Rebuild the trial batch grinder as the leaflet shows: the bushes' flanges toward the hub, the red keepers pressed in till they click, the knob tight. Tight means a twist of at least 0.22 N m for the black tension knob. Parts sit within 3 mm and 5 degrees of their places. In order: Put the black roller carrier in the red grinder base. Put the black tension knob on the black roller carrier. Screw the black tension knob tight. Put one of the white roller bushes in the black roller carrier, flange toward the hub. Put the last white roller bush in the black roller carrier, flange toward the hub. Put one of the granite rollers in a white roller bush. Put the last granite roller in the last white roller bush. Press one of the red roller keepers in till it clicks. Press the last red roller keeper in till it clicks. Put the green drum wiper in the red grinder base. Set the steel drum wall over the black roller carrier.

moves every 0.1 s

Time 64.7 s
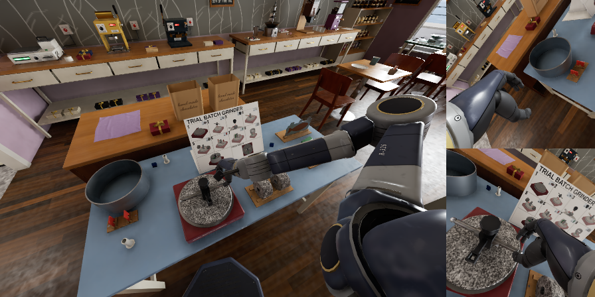C547 R501631330482598491458500591029t515526624i524570625m506570625r490540565l479539559e593548315 L337601279501600498498498400052t515486625i524420625m506420625r490460566l478461560e381581204

R501500499
hold
R501500499
R501504499
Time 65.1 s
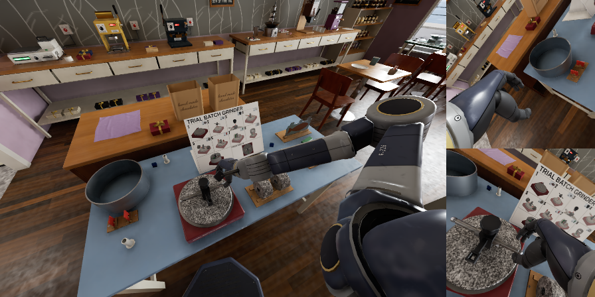C547 R501632330481598491458500591034t515523624i524571626m506571626r490540566l479539559e594548315 L337601280501600498498498400052t515486625i524420625m506420625r490460566l478461560e381581204

R501510499
R501513499
R501513499500501501500
R501510499
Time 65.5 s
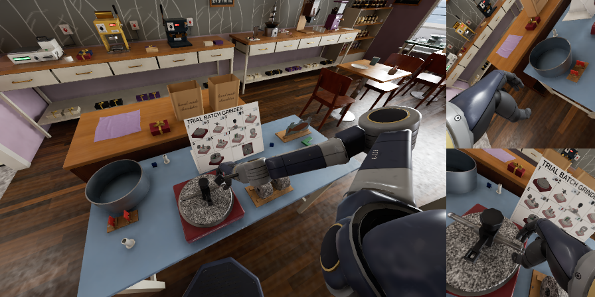C547 R501637330481598491459500591034t515523624i524571626m506571626r490540566l479539559e594555315 L337601280501600498498498400052t515486625i524420625m506420625r490460566l478461560e381581204

hold
hold
Rt500501500i500498500m500499500
Rt500506500i500494500m500495500
Ri500494500
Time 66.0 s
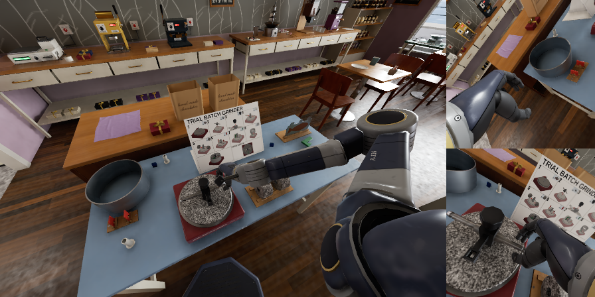C547 R501638330481598491459500591030t515525624i524569626m506570626r490540566l479539559e594556316 L337601280501600498498498400052t515486625i524420625m506420625r490460566l478461560e381581204

Rt500505500i500494500m500494500
Rt500505500i500494500m500494500
Rt500504500i500494500m500494500
Rt500504500i500493500m500494500
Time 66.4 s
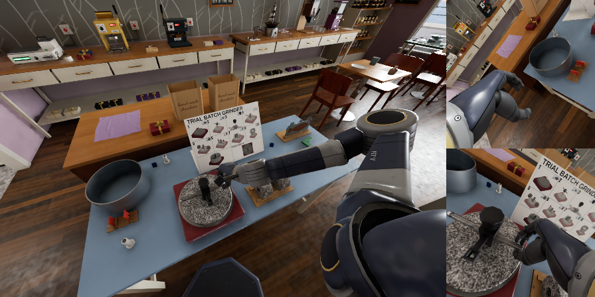C547 R501638330481598491459500591015t515531625i524561626m506562626r490540566l479539559e594556315 L337601280501600498498498400052t515486625i524420625m506420625r490460566l478461560e381581204

Rt500505500i500493500m500494500
Rt499500500i500498500m500494500
Rt500502499i499497499m500499499
Rt500507498i499495498m500498498
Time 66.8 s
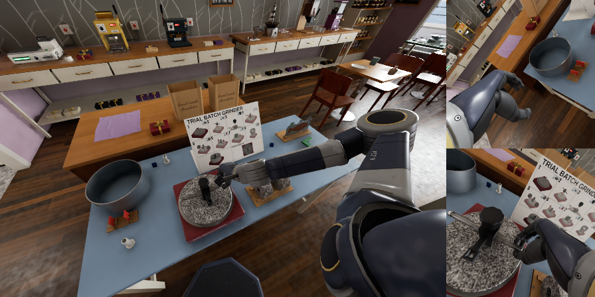C547 R501638330481598491459500591012t515531625i524557626m506557626r490540566l479539559e594556315 L337601280501600498498498400052t515486625i524420625m506420625r490460566l478461560e381581204

Rt501513497i499493498m500497498r500500497l500500498
Rt501515496i499492498m500495498l501500497
R501500500501499500500i498492497r500500497
R501500501501497500500t501513496r500500497l501501497
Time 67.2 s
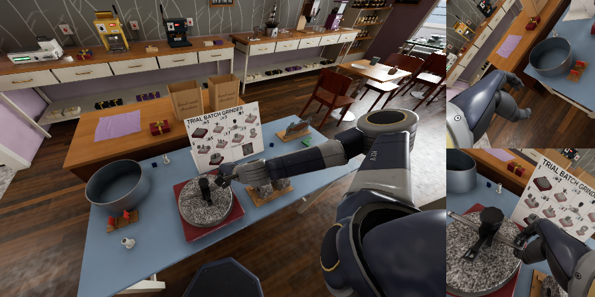C547 R501638330481598492458500591009t515533625i524557626m506558625r490540563l479539557e594556315 L337601280501600498498498400052t515486625i524420625m506420625r490460566l478461560e381581204

Rr500500497
R501500500r500500497l500500498
Rr500500497l500500498
hold
Rr500501498l500501498
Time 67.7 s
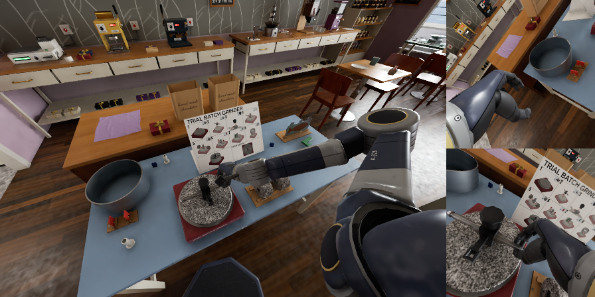C547 R501638330481598492456499590009t515533625i524557626m506557625r491540558l479540553e594556315 L337601280501600498498498400052t515486625i524420625m506420625r490460566l478461560e381581204

hold
R501499500500499500500
Rr499501499l500501499
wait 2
Rt501509497i499494498m500496498
Rt500503499i500498499m500499499
R501500499t500499500i500501500m500501500
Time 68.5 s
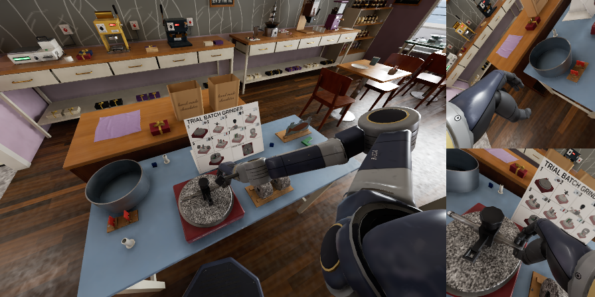C547 R501638331481598491456499590011t515532625i524558626m507558625r490542557l478542551e594555315 L337601280501600498498498400052t515486625i524420625m506420625r490460566l478461560e381581204

Rt500498500i500502500m500502500
Rt500497500i500503500m500504500
Rt500496500i500505500m500505500r500500501l500499501
Rt500490500i499513500m500512500r500499504l500500503
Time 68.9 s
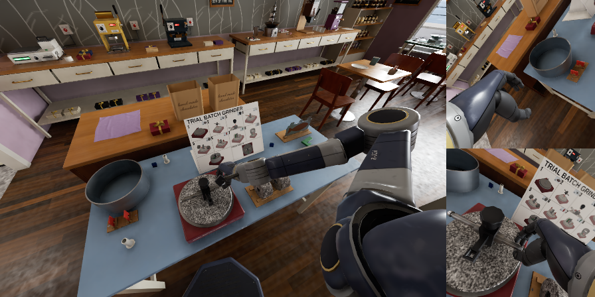C547 R501638331481598491456499590020t515528625i524562626m507563625r490541557l478541552e594555315 L337601280501600498498498400052t515486625i524420625m506420625r490460566l478461560e381581204

Rt500493500l501498505
Ri500507499m500506500r500498504l500499503
Rr500500505
Rr500500504l500500502
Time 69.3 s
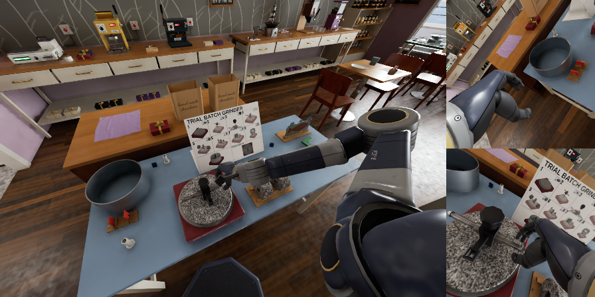C547 R501638331481598491456499590035t515522625i524572625m507571625r490540564l478540556e594555315 L337601280501600498498498400052t515486625i524420625m506420625r490460566l478461560e381581204

Rr500501503
R501498499
R501494499r500500501l500500502
R501487499500499500500i500499500e497482500
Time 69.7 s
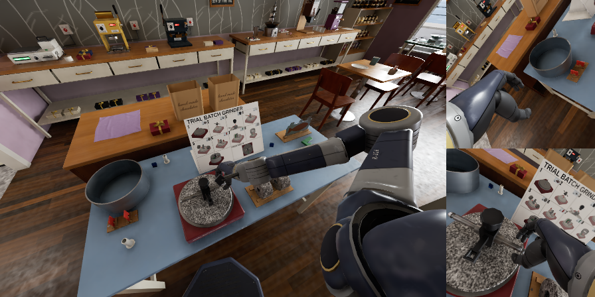C547 R501636330481598491456499590035t515522625i524572625m507571625r490540566l478540559e594554315 L337601279501600498498498400052t515486625i524420625m506420625r490460566l478461560e381581204

R500475499500496500500l501500501
R499470499500493500500l501499501e500468493
R500480499e506492493
Re511517495
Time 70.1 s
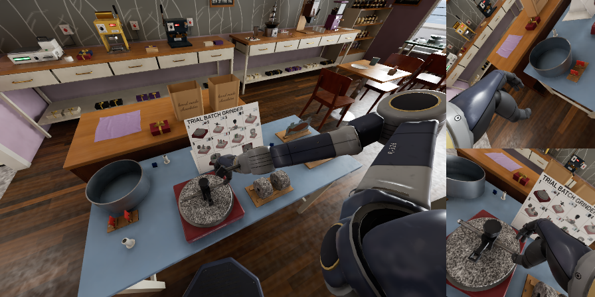C547 R500627331482598490450500586034t515522625i524571625m507571625r490540566l479539560e595545313 L337601280501600498498498400052t515486625i524420625m506420625r490460566l478461560e382581205

Re512528496
R502500499500500500500e510529496
R501494499501497499500i500501500m500501500e508518496
R498481498501490499500
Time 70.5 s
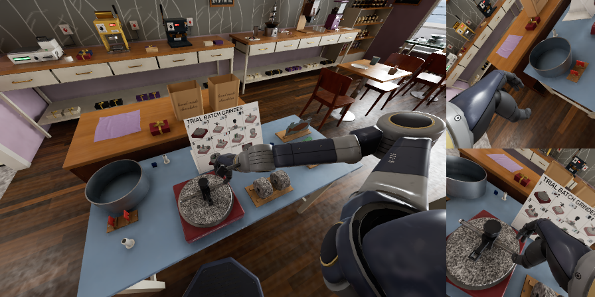C547 R500625330483598490446500584035t515522625i524571625m507572625r490540566l479539560e599555311 L337601279501600498498498400052t515486625i524420625m506420625r490460566l478461560e381580204

R497470497501484499500t500499500e501468494
R496466497501482499500i500501500e502477493
R496467497501482499500m500501500e505496494
R497471495501481499500t500499500e507509496
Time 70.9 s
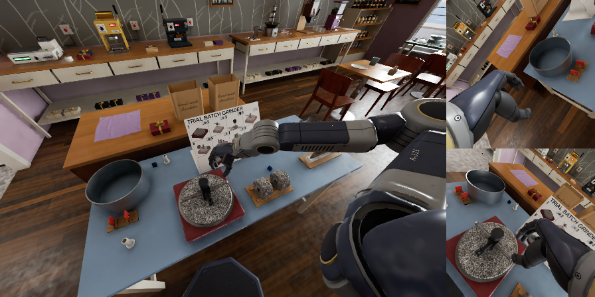C547 R498610329488599488426499567036t515521625i524572625m507573625r490540566l479539560e601546309 L337601280501600498498498400052t515486625i524420625m506420625r490460566l478461560e382581205

R499476491501481499500t500499500i500501500e504511498
R500482487501481499500e502506499
R501488484502482499500t500499500m500501500
R502493481502482499500
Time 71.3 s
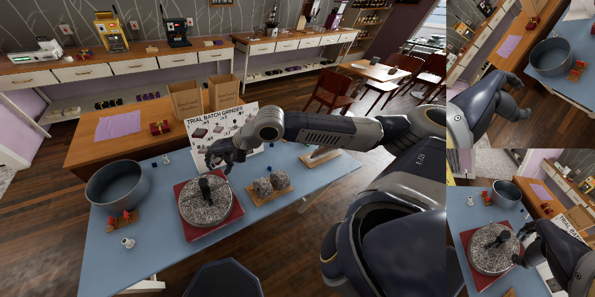C547 R498603323493599488410499544038t515520625i524573625m507574625r490540566l479539560e603549308 L337601280501600498498498400052t515486625i524420625m506420625r490460566l478461560e381581204

R502496479501482500500t500499500i500501500
R501498480501482500500
R501499483502481499500t500499500i500501500m500501500
R498500487502481500500
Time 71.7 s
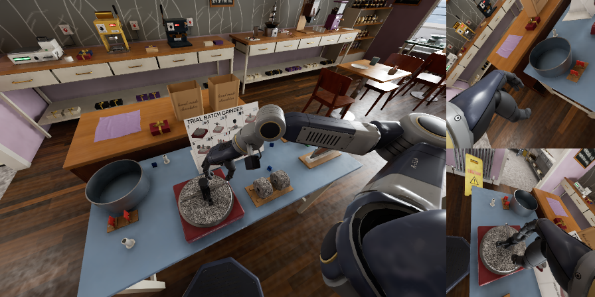C547 R498603316498599489401499516040t515520625i524574625m507574626r490540566l479539560e603555308 L337601280501600498498498400052t515486625i524420625m506420625r490460566l478461560e381581204

R495500492501482500500t500499500i500501500e490509510
R493500497501482500500e485508513
R491499503502482500500t500498500i500501500m500501500e481507515
R488500508502482500500
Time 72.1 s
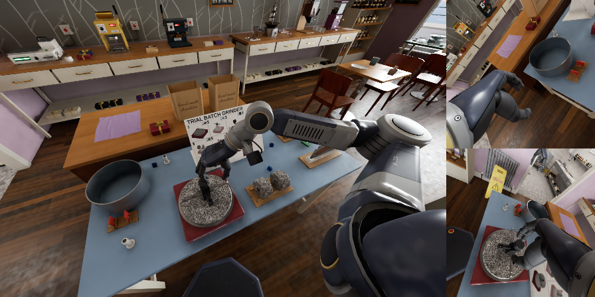C547 R494603316500600491401499488042t515518625i524575625m507575626r490540566l479539560e597559313 L337601280501600498498498400052t515486625i524420625m506420625r490460566l478461560e381581204

R487500511502482500500i500501500m500501500
R486501512502482501500
R487502511502482501500i500501500m500501500
R490505508502482501500
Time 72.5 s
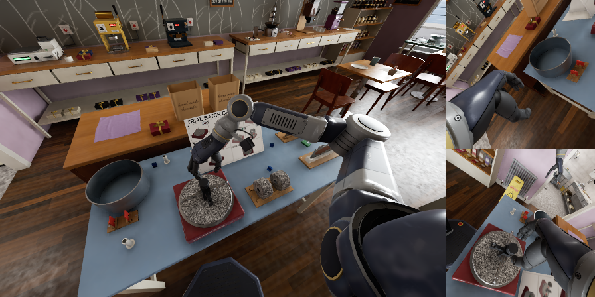C547 R488604321501600494408499461044t514518625i524576625m507576626r490540566l479539560e586563320 L337602279501600498498498400052t515486625i524420625m506420625r490460566l478461560e382581204

R492507505502482501500t501499500i500501500e479507510
R494510503502482501500e479504509
R496512501502482501500t500498500m500501500
R497513499501482501500t500499500
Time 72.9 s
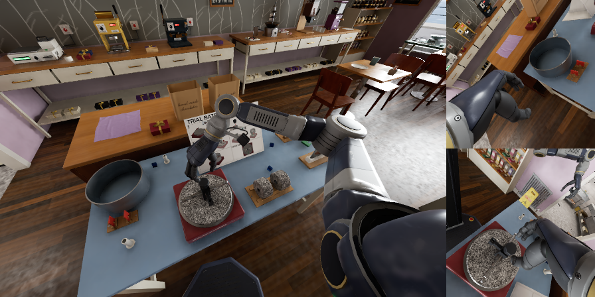C547 R485609322501600497422499437046t515516625i524577625m507577626r490540566l479539560e577566324 L337601279501600498498498400052t515486625i524420625m506420625r490460566l478461560e382581204

R498514498501483501500t500499500i500501500
R498514497502483501500
R499512497502485501500
R500508498501489501500
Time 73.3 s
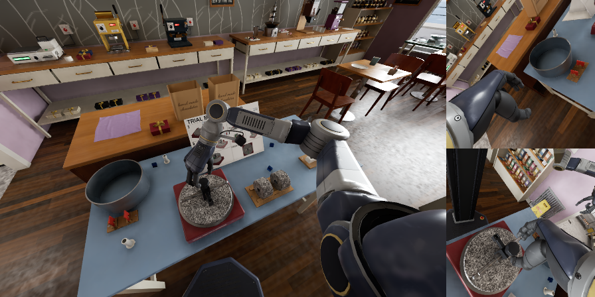C547 R484614322500600499439499420047t515516625i524578625m507577626r490540566l479539560e571570326 L337601279501600498498498400052t515486625i524420625m506420625r490460566l478461560e382581204

R501505499501494500500e494498502
hold
R501499499500500500500
hold
hold
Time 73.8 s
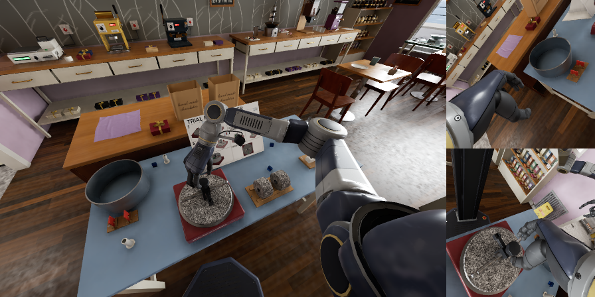C547 R484615322500600500442500418047t515516625i524578625m507577626r490540566l479539560e569570326 L337601279501600498498498400052t515486625i524420625m506420625r490460566l478461560e382581204

R501506499
R501512499i499500500
R501514499500499501500
R502513500
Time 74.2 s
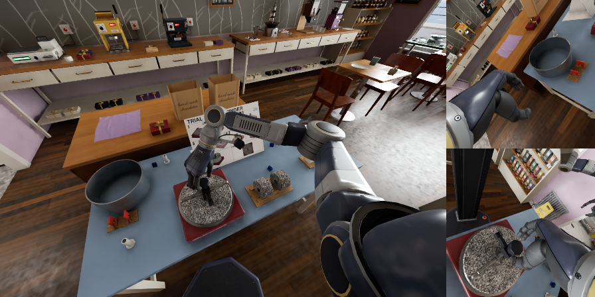C547 R483619322500600499443499418047t515516625i523578625m507577626r490540566l479539560e569573326 L337601279501600498498498400052t515486625i524420625m506420625r490460566l478461560e382581204

R502508500501500500500
hold
hold
R501499499500479500500e478494506
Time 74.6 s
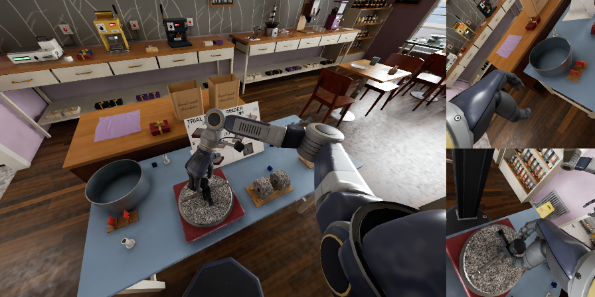C547 R484621322500600500443500418047t515516625i523578625m507578626r490540566l479539560e569574325 L337601279501600498498498400052t515486625i524420625m506420625r490460566l478461560e382581204

R501499499500458500500
R500499499500451500500
R500499499500454500500e455491504
R501499499500471500500
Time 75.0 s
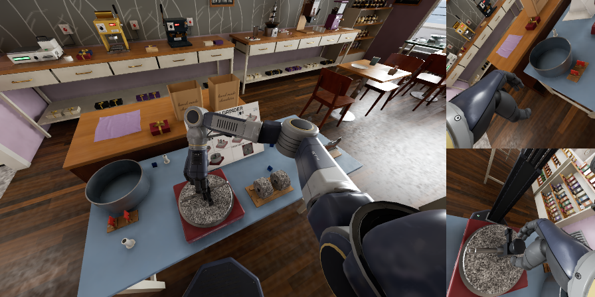C547 R484622322499600500506500400047t515516625i523578625m507578626r490540566l479539560e551571328 L337601279501600498498498400052t515486625i524420625m506420625r490460566l478461560e382581204

R502499499500490500500
hold
Rt500505500i500496500m499495500
Rm499494500
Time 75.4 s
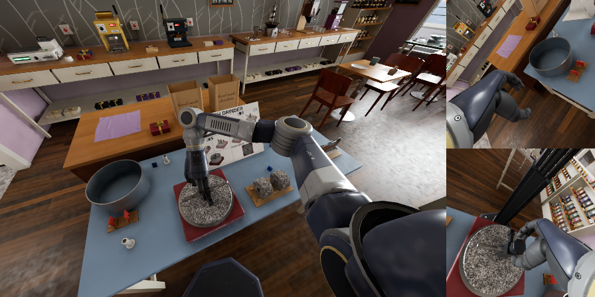C547 R484622322499600500514500401045t515517625i523577625m507576626r490540566l479539560e549570328 L337601279501600498498498400052t515486625i524420625m506420625r490460566l478461560e382581204

Rt500505500i500495500m500494500
Rt500505500i500496500m500494500
Rt500505499i500496500m500499499
Rt500500499i500496500m500500499
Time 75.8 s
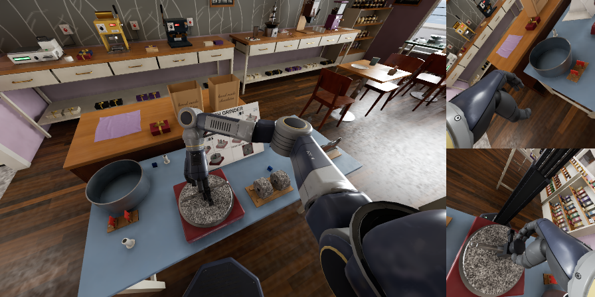C547 R484622322500600500514500401035t515522625i523571625m506572626r490540566l479539560e549570328 L337601279501600498498498400052t515486625i524420625m506420625r490460566l478461560e382581204

Rt500502499i501500500m500497499
Rt501515497i500494499m500490498r500500498l500500499
Rt502527493i499488497m499485496r500500497l501500497
Rt503530490i498486496m499484494r500500497
R501499499500503500500t503530490i498486496m499483494r500500497l501500497
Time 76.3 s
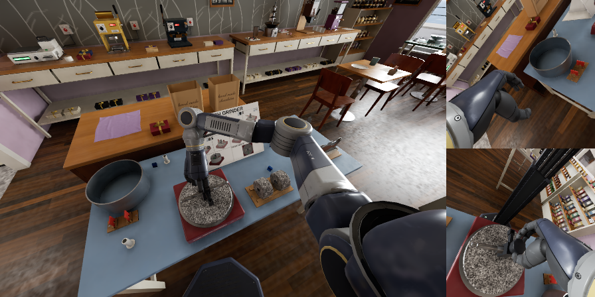C547 R484622322500600500514500401031t515524624i524570625m506570626r490540563l479539557e549570328 L337601279501600498498498400052t515486625i524420625m506420625r490460566l478461560e382581204

R501500499500521500500m500483494r500500497e517502500
R502500499500541500500i498486496r500500497l500500498
R502500499501550500500t503533488i498484495m500482493r500500497l500500498e546510494
R502500499500552500500t504534487i498483495l500501498
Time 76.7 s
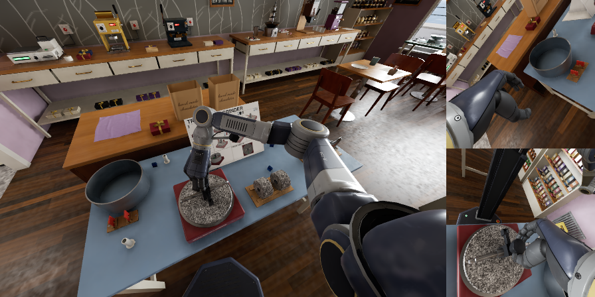C547 R484621322500600500464501407031t515524624i524570625m506570626r490540560l479539555e563572327 L338601279501600498498498400052t515486625i524420625m506420625r490460566l478461560e382581204

R501500499500552501500r500501497l500501498e548504487
R501500499500551501500l500501498
R501500499500549500500e537493487
R501500499500546500500
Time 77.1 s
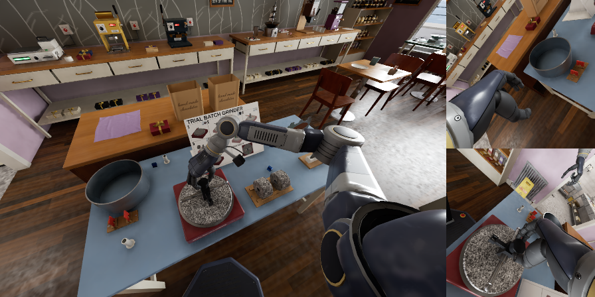C547 R483621322500600500409500458031t515524624i524569625m506570626r490541557l478540552e581572322 L337601279501600498498498400052t515486625i524420625m506420625r490460566l478461560e381581204

R501500500501543501500r500501499l500501499
R501500499500540501500e512486495
R501501499500538500500e505505497
R501501499500538500500r499502499
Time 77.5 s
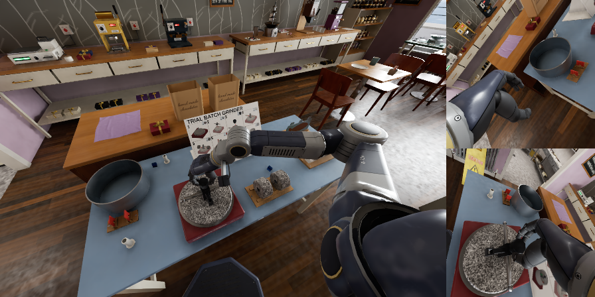C547 R483622322500600501402500518031t515524624i524569625m506570626r490541556l478541551e587569319 L337601280501600498498498400052t515486625i524420625m506420625r490460566l478461560e381581205

R501500500500539500500
R501500500500541500500
R501500500500545500500
R501500500500548500500
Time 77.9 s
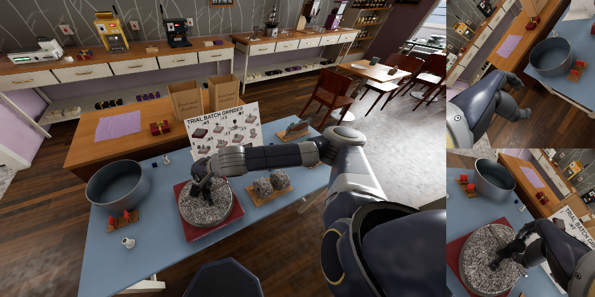C547 R483622322500600500431500573031t516524624i524569625m506570626r490543556l478541551e579574323 L337601280501600498498498400052t515486625i524420625m506420625r490460566l478461560e382581205

R501500500500551500500e443511515
R501500500500552499500e438502513
R501501500500552498500e438484511
R501501500500552499500e441468507
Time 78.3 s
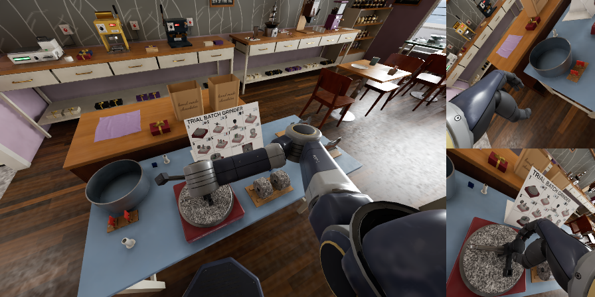C547 R483622322500600499501501600031t515524624i524569625m506570625r490543556l478541551e554574328 L337601280501600498498498400052t515486625i524420625m506420625r490460566l478461560e382581204

R502500500501552499500e449463503
R502500500500546499500e461470499
R502500500500526499500
R502500500500508499500e492493499
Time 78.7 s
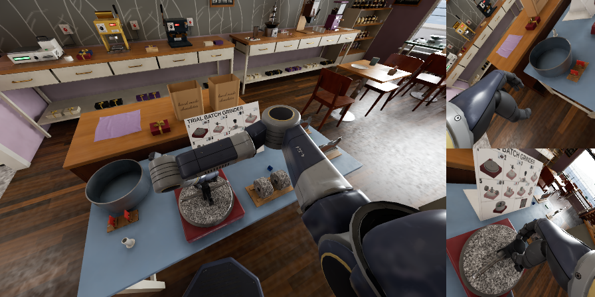C547 R484621322500600501558500581031t515524624i524569625m506570626r490543556l478541551e539562328 L338601280502600498498498400052t515486625i524420625m506420625r490460566l478461560e382580205

hold
hold
Rt503523493i498489497m500488496
Rt500506499i499497499m500497499
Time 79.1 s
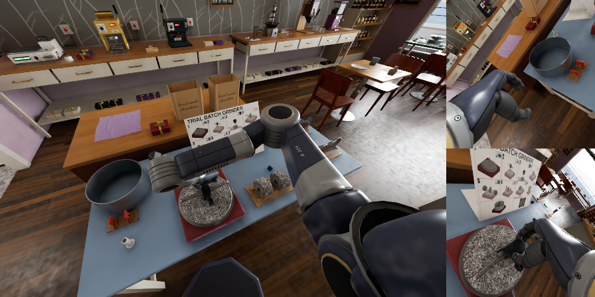C547 R483621322500600501559500581031t515524624i524569625m506570626r490543556l478541551e538561328 L338601280501600498498498400052t515486625i524420625m506420625r490460566l478461560e382581205

Rt500499500i500501500m500501500
Rt500498500i500503500m500502500
Rt500498500i500504500m500504500
Rt500495500i500505500m500505500r500499501l500500501
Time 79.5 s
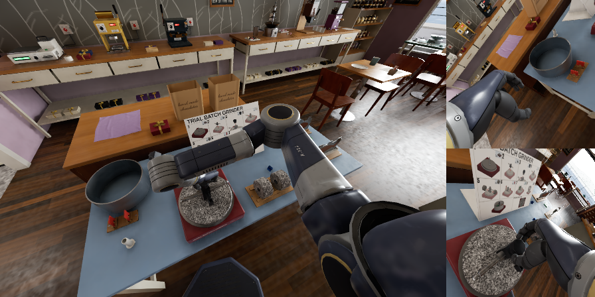C547 R484622322500600500559500581039t515520624i524573625m506573626r490543556l478541551e538561328 L338601280501600498498498400052t515486625i524420625m506420625r490460566l478461560e382581204

Rt500494500i500505500m500505500r500498504l500500503
Rt500496500r500499503l500499503
R501499499t500499500r500499506l501498505
Rl501499503
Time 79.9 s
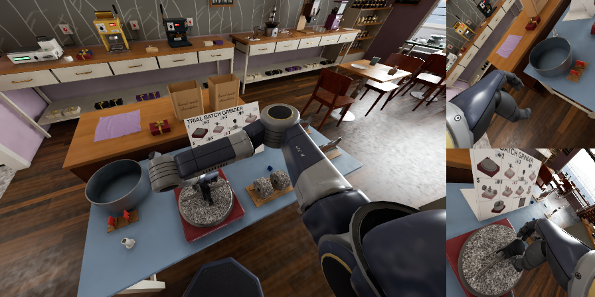C547 R484622322501600500559499581047t515515624i524577625m506577626r490541562l478540556e538561328 L338601280501600498498498400052t515486625i524420625m506420625r490460566l478461560e382581204

R501499499500494500500r500500504l500500503e502495501
R501499500500474500500r500500502l500500502e515485502
R502500500500456500500r500500502e530478503
R502500499500449500500l501500501
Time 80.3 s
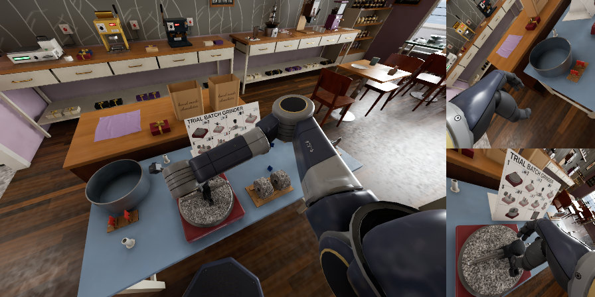C547 R484622322501600500517499599047t515516624i524577625m506577626r490541565l478540558e545556329 L338601280501600498498498400052t515486625i524420625m506420625r490460566l478461560e382581204

R502499498499448501500r500500501l501500501e550482498
R502499499499448501500r500499501
R501499499500448500500l500499501e556486489
R501499499500450501500
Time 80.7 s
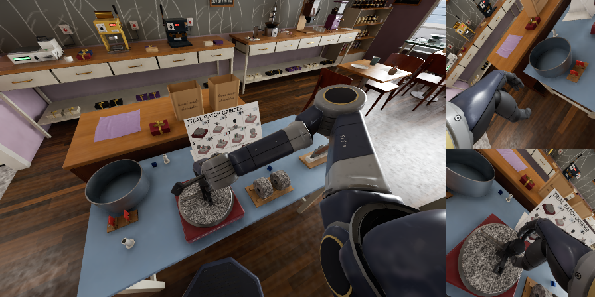C547 R483622322502600500442501581047t515516624i524577625m506577626r490540566l478539560e567548326 L337601279501600498498498400052t515486625i524420625m506420625r490460566l478461560e381580204

R501499499500453501500e543486484
R501499499500461501500
R501499500499469501500
R501499500499473501500
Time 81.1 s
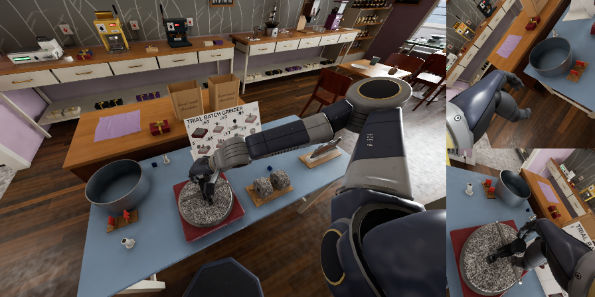C547 R484622321501600500407501538047t515516624i524577625m506577626r490540566l478539560e580542321 L337601280501600498498498400052t515486625i524420625m506420625r490460566l478461560e381581204

R501499501500474501500
R501499501500474501500e504503499
R501499501500474501500
R501499500500474500500
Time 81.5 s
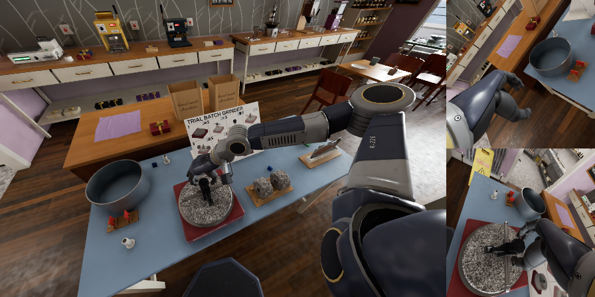C547 R484622322500600500400500499047t515516624i524577625m506577626r490540566l478539560e583544320 L337601280501600498498498400052t515486625i524420625m506420625r490460566l478461560e382581204

R501500498500471500500e502535505
R501500499500465500500
R500500499500459500500
R501500499500454500500e472524512
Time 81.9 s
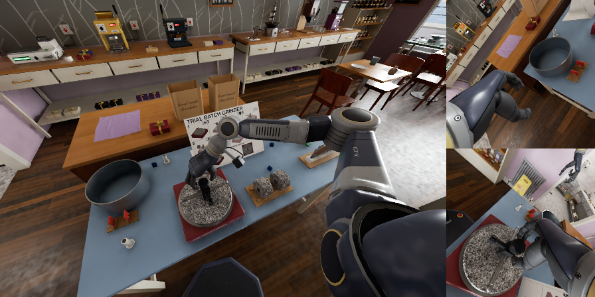C547 R483622322500600500416500446047t515516624i524577625m506577626r490540566l478539560e580560323 L337601279501600498498498400052t515486625i524420625m506420625r490460566l478461560e381581204

R501499499500450500500
R501499499500448500500e453508513
R501500499500447500500
R501500499500447499500e446497507
